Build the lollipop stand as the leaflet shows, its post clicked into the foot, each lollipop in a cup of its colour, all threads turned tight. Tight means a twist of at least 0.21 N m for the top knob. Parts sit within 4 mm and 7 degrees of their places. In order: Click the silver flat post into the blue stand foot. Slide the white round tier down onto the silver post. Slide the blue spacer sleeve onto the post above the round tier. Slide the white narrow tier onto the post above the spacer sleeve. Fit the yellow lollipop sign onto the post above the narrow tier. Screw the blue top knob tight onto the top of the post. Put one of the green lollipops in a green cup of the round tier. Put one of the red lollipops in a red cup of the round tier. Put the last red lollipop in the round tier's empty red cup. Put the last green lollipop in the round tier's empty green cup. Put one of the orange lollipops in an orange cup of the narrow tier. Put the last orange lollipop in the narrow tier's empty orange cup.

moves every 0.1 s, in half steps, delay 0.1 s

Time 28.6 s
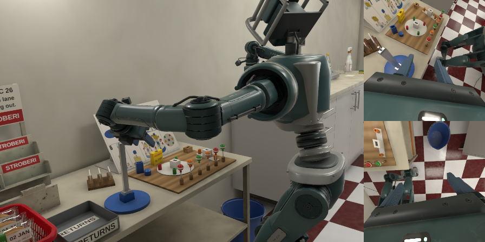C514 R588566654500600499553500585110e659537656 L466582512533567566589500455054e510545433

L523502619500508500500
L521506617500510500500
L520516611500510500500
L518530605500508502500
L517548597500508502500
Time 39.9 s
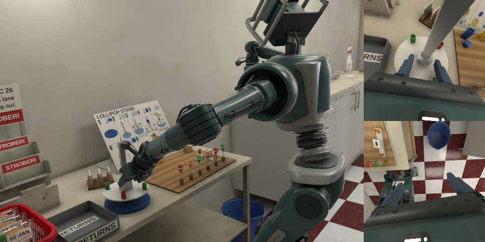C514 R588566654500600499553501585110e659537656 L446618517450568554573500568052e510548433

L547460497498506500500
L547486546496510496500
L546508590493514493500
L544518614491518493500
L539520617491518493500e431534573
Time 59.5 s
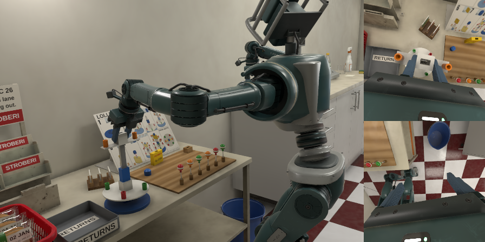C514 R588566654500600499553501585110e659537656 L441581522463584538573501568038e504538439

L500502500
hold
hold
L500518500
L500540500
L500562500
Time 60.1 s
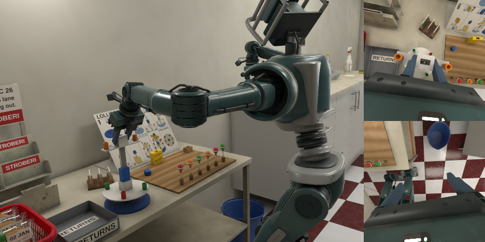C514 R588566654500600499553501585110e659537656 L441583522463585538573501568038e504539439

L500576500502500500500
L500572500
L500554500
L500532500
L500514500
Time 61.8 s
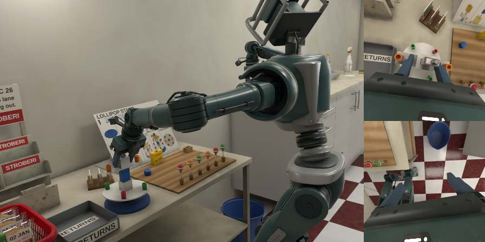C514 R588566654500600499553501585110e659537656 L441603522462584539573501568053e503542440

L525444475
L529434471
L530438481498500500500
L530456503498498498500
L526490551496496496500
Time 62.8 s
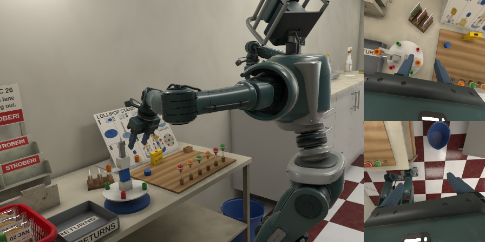C514 R588566654500600500553500585110e659537656 L454593540463587532568502573053e495539450

L523538615496492496500e456510620
L521540615494492495500e468514623
L519538615497494494500e480512625
L521540615497492494500
L521538615497492494500
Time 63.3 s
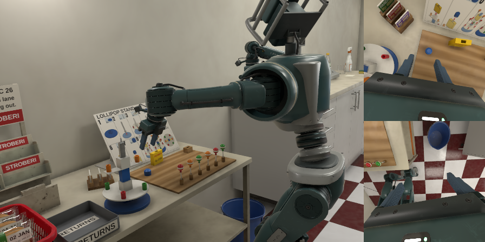C514 R588566654500600499553500585110e659537656 L459604572467591526563501577053e484541484

L521540615496492496500
L519540615496494496500
L520536613497494494500
L516530592498494496500
L511522564498496498500
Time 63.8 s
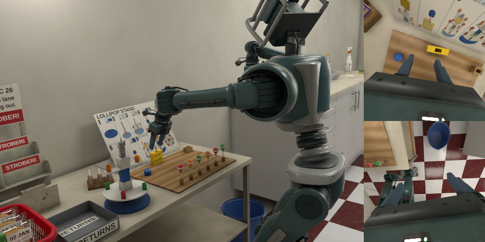C514 R588566654500600500553500585110e659537656 L464615603471594520557500582053e490549520

L504510533
hold
L498498500502500500500
hold
L498500500
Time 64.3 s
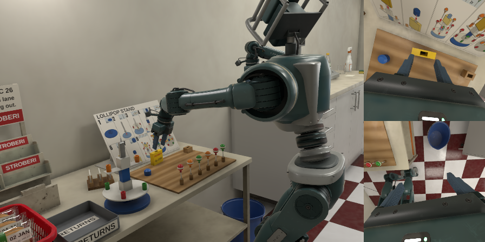C514 R588566654500600499553500585110e659537656 L466618612472594519556500583053e496552530

hold
L498504500500500500534
L496510502
L494520503
L492528503
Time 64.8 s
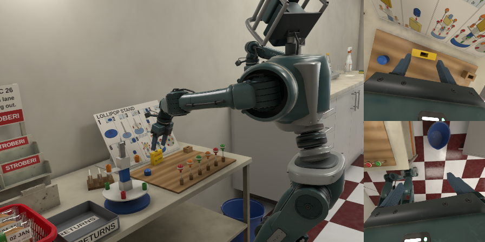C514 R588566654500600499553501585110e659537656 L465620612472594519556500583070e496552530

L489534505
L487542509
L487540509
L491532505
L494518503
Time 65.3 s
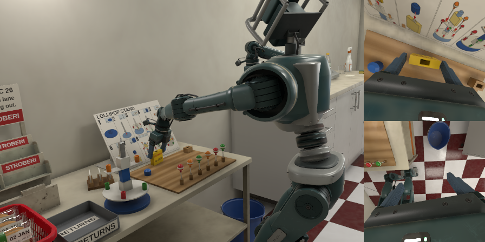C514 R588566654500600499553501585110e659537656 L462630614472594519556500583087e501559535

L498508502
hold
hold
hold
L500500500500500500477
hold
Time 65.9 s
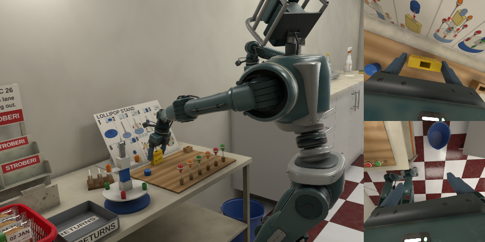C514 R588566654500600499553501585110e659537656 L462631614472594519556500583087e502560536

hold
hold
hold
hold
L500500500500500500493
L500500500500500500504
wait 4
L495478487
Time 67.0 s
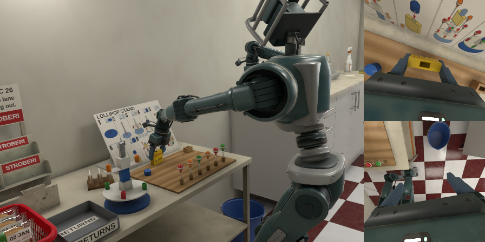C514 R588566654500600499553501585110e659537656 L462631614472594519556500583070e502560536

L487454468500502500500
L479438439500506500500
L473432418500508500500
L470428408500508500500
L472430408500508498500
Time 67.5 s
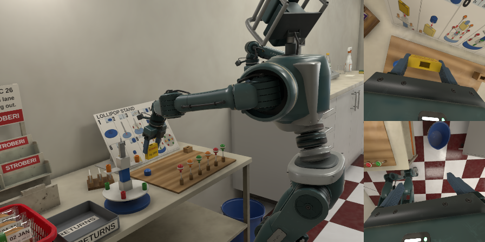C514 R588566654500600499553501585110e659537656 L457617600472594520559500581070e491552520

L470430408498508498500
L470430408498508498500
L470430408498508500500e488460408
Re500498500 L470428408500508500500e496460411
L470428408500508500500
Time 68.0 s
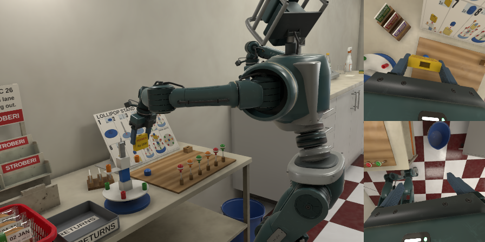C514 R588566654500600499553501585110e659537656 L449597574474594522565500576070e484541493

L470430408498506498500
L470430410498506498500
L470430410500508500500
L470430410500508500500
L472432412500508500500
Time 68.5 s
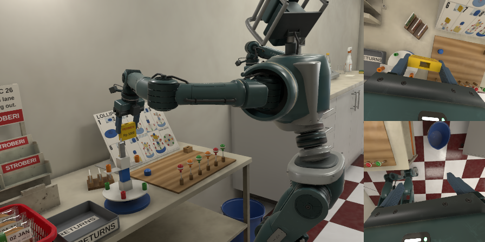C514 R588566654500600499553501585110e659537656 L441578549476594524570500571070e487534471

L476446429498506500500
L483462452498504500500
L493480477
hold
hold
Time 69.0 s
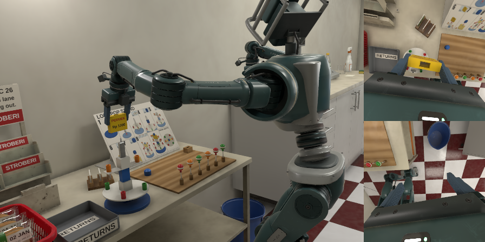C514 R588566654500600499553501585110e659537656 L437567535477594524573500568070e490531461

hold
L500500500
L500500498
L501502490
L506502481
L512504467
L515504455
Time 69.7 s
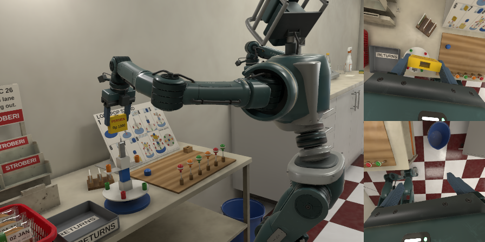C514 R588566654500600499553501585110e659537656 L438568532477594524573500568070e492532457

L516506451
L513510457500500502500
L509518473
L503526490
L500532498
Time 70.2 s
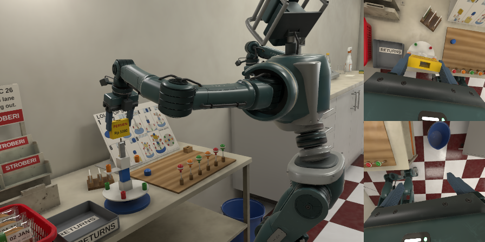C514 R588566654500600499553501585110e659537656 L441570522476594524573501568070e496534449

L500532500
L500526500
L500516500
L500508500
hold
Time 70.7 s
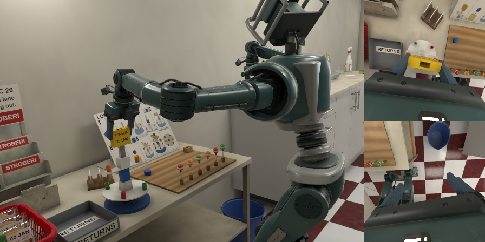C514 R588566654500600499553501585110e659537656 L441577522476594524573501568070e497536448

hold
L500520500
L500540500e502504496
L498546500e502504496
L498538500
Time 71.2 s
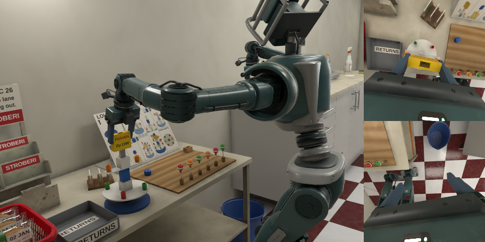C514 R588566654500600499553501585110e659537656 L441583522476594524573501568070e497537447

L500528498
L500516500
hold
hold
L498500500500500500515
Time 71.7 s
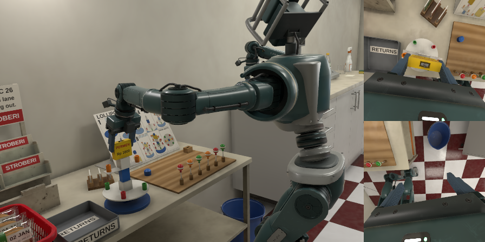C514 R588566654500600499553501585110e659537656 L441588522476594524573501568070e497538447

hold
L500500500
hold
hold
hold
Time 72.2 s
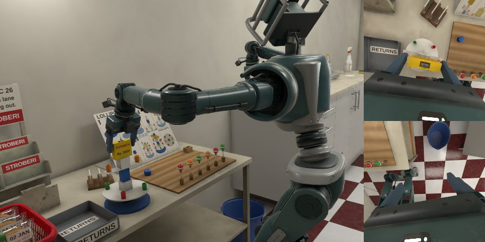C514 R588566654500600499553501585110e659537656 L441588522476594524573501568085e497538447

L502488496
L507472493
L511456489
L514450498
L516466538496492496500
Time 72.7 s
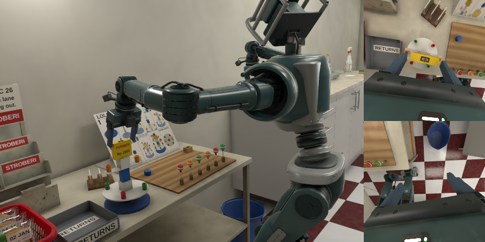C514 R588566654500600499553501585110e659537656 L444580520476594524573501568085e498537446

L515488582491484491500
L514504606489480489500
L516516610491480489500e455482610
L515536600491478489500
L514554592491478489500
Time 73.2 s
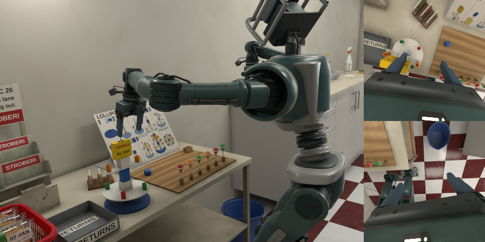C514 R588566654500600499553500585110e659537656 L447581544481597514562500579085e489533465

L513576582493478489500
L512588576493480489500
L512594572493480489500
L512596574495478489500
L512596574495478487500
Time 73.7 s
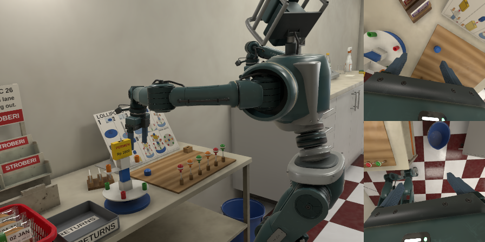C514 R588566654500600499553500585110e659537656 L450606568492600503542501591085e485543498

L512592572497480488500
L510572557497484492500
L506550539499490494500
L502526520
L499508506500498500500
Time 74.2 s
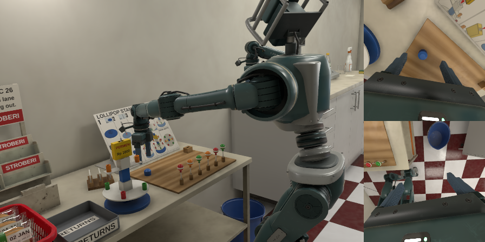C514 R588566654500600499553501585110e659537656 L453623582500600500530500595085e491553519

hold
hold
L509498491502500500500
L518498482
L514498485
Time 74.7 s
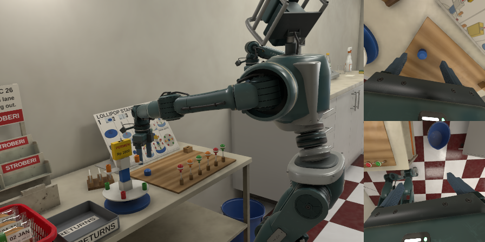C514 R588566654500600499553501585110e659537656 L454623580500600500530500596085e490553517

hold
hold
L500500500
hold
L500510500500500500462
L500528500
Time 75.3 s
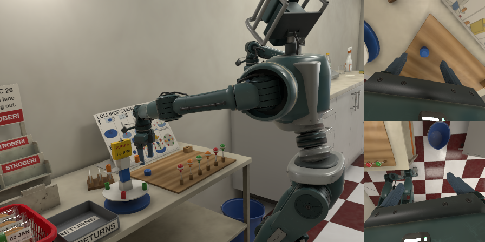C514 R588566654500600499553501585110e659537656 L455623579500600500530500596085e489552514

L500546500
L498558500
L500554500
L502542500500500500500
L500524500
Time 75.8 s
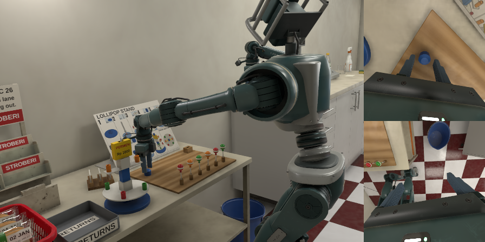C514 R588566654500600499553501585110e659537656 L455635579500600500530500596047e491559517

hold
hold
L500500500
hold
L500500500500500500478
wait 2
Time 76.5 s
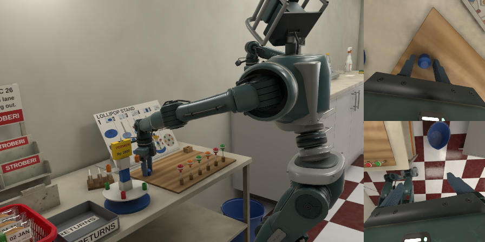C514 R588566654500600499553501585110e659537656 L455638579500600500530500595041e492560518

hold
hold
hold
L500500500500500500493
L500500500500500500504
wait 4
L491472491500492500500
L482444482500482500500
L467420468500468498500
